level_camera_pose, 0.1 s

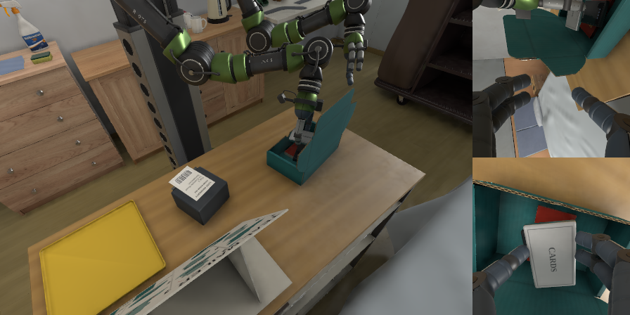R 165 517 584, 0 100 0, 42 0 91, 52, tips 0 -34 145, 12 35 146, -12 35 146. L 336 396 717, -20 38 -90, 15 92 36, 48, tips 0 33 146, 12 -32 147, -12 -32 146. Base. Camera 1430, -6 72 69, 100 8 0
R541629396500600500542500591052t500500500i500500500m500500500 L584599429480538410515592536048t500500500i500500500m500500500 B500500500

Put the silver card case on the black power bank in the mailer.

R541629396500600500542499591038t500516496i500485497m500487498 Lt500500499m500501500
